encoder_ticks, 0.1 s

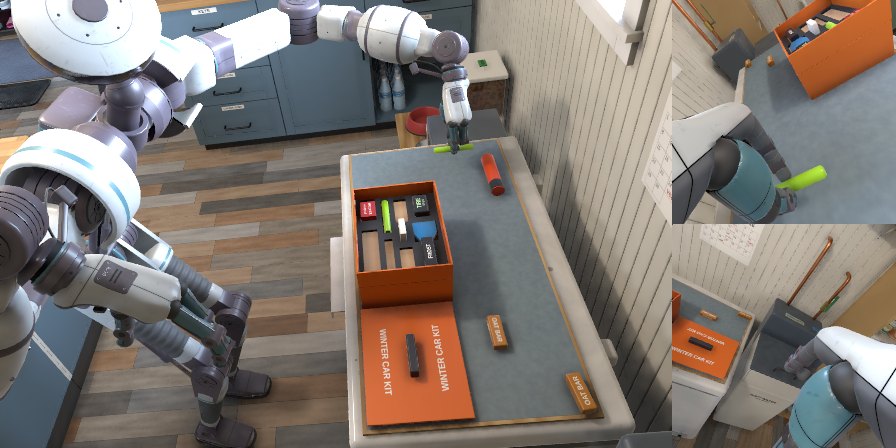R joints 17 76 62 129 91 -107 27, 426 -503 418, 0 -1 -100, 100 0 0, 119, tips 21 -14 152, 30 130 154, 6 130 155. L joints 105 63 -84 82 118 -63 -62, 762 389 78, 0 -2 -100, -31 95 -2, 0, tips 21 -43 153, 24 -72 155, 9 -54 85. Torso joints 439. Base. Camera 801 -865 1018, -22 69 -69, 97 19 -13
2236,2911,2757,3512,3080,835,2352,119,21,-14,152,30,130,154,6,130,155,3246,2762,1092,2982,3396,1326,1344,0,21,-43,153,24,-72,155,9,-54,85,439,0,0,2048

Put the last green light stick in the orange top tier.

2236,2911,2757,3511,3080,835,2351,119,21,-14,152,30,130,154,6,130,155,3282,2778,1086,3054,3354,1353,1482,0,22,-51,151,26,-63,152,9,-54,82,438,0,0,2048
